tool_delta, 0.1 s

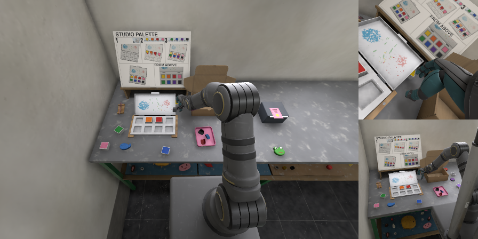R 0 653 573, -17 98 14, -19 -17 97, 48, tips 13 9 105, 18 70 105, 4 70 106. Base. Head -1 54. Camera 732, 0 81 59, 100 0 0

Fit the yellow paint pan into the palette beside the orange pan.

R471535525494507494501t500500500i500500500m500500500 B500500500
